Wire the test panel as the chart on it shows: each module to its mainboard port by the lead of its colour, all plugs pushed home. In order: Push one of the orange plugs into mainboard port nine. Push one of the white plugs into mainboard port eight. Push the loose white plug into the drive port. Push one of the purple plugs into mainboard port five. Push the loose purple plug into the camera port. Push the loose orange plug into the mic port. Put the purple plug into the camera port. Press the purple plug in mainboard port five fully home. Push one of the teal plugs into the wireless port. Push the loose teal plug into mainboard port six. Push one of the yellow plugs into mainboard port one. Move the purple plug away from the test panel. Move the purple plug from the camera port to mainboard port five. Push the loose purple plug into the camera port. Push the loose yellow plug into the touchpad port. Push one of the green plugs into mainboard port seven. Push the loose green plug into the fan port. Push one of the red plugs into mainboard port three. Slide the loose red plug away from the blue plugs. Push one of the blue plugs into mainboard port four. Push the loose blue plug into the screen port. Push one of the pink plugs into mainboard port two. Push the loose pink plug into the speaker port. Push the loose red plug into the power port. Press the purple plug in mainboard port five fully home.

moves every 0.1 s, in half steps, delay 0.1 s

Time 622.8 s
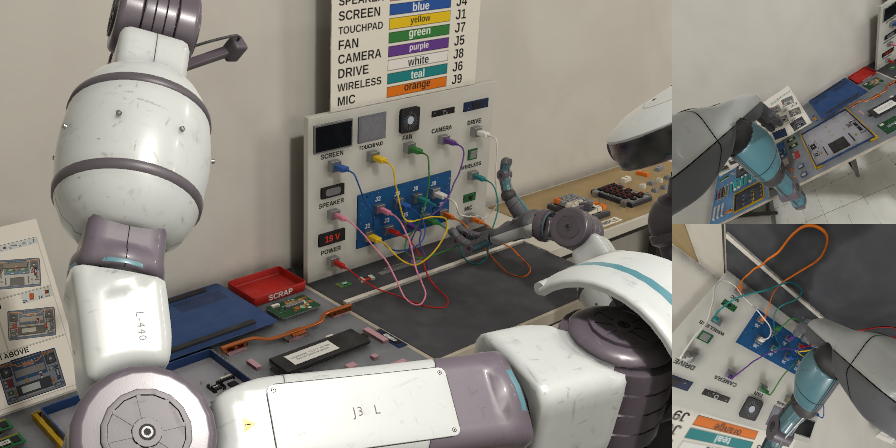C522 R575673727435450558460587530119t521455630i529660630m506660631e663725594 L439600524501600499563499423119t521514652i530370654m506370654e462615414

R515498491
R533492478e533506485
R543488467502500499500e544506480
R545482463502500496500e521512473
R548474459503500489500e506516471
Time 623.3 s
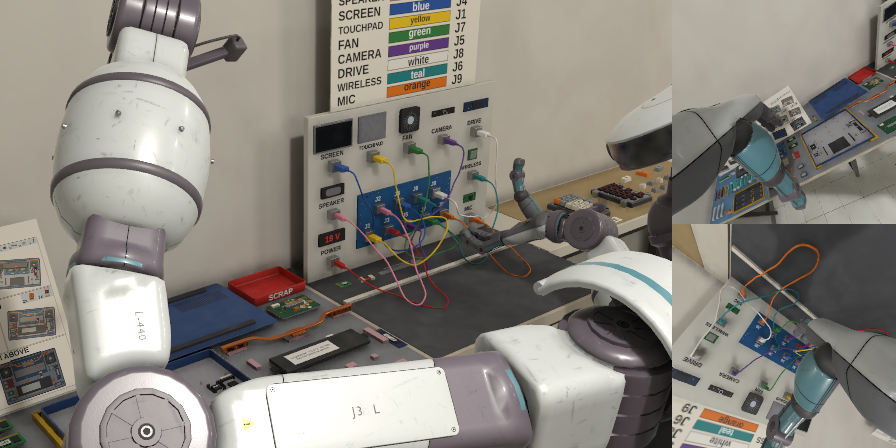C522 R584671721435451558462587531119t521455630i529660630m506660631e670727589 L440600525501600499563499422119t521514652i530370654m506370654e462615414

R546464453505500485500
R544456452506500482500e526502489
R540452455506502482500e504504491
R535448458506502482500e504500500
R528450462506500482500e518492510
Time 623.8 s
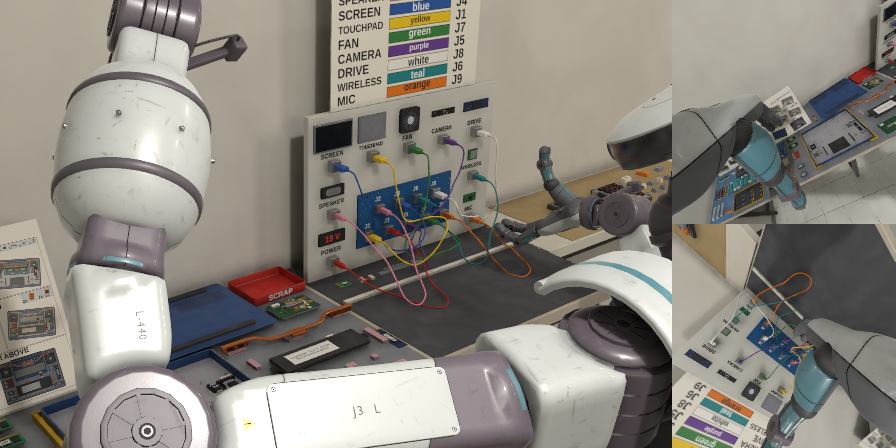C522 R595660708428460556477591535119t521455630i529660630m506660631e673728586 L440600524501600499563499422119t521514652i530370654m506370654e462615414

R521454469506500482500e506492513
R516460472506500482500e487496513
R508468479506500482500e492494514
R501476483507500484500e509488515
R501486490505500490500
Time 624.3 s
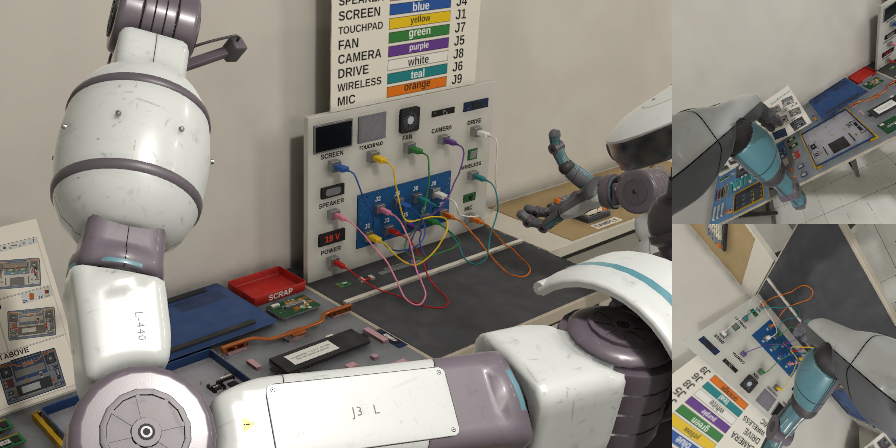C522 R599651701423468555491591539119t521455630i529660630m506660631e673726589 L439600524501600499563499422119t521514652i530370654m506370654e462615414

hold
R500500500500500500500
hold
hold
hold
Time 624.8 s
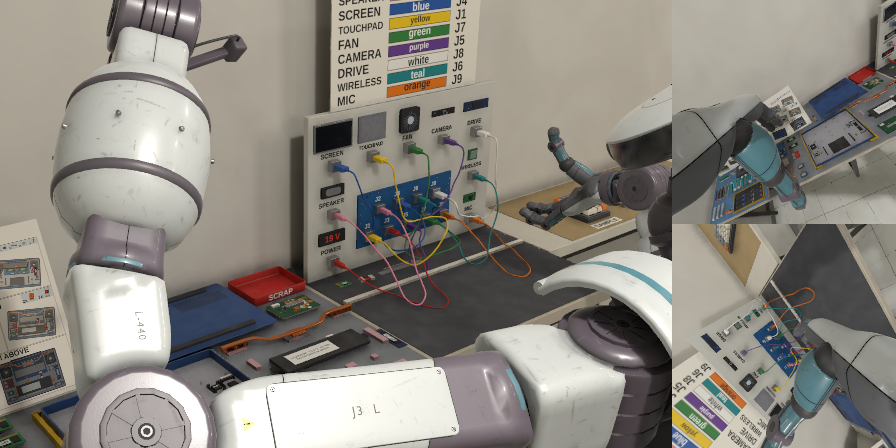C522 R599650701422470555493591541119t521455630i529660630m506660631e675725590 L439600525501600499563499422119t521514652i530370654m506370654e462615414

hold
hold
hold
hold
hold
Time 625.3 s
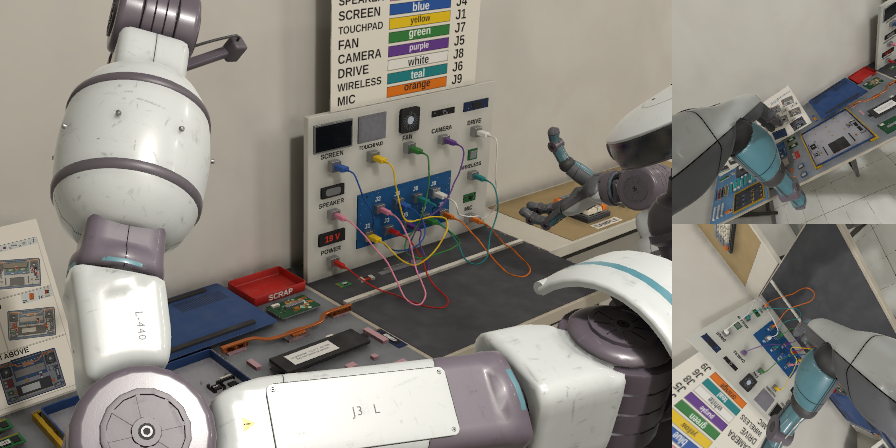C522 R599650701422470555493591541119t521455630i529660630m506660631e675725590 L439600525501600499563499422119t521514652i530370654m506370654e462615414

done
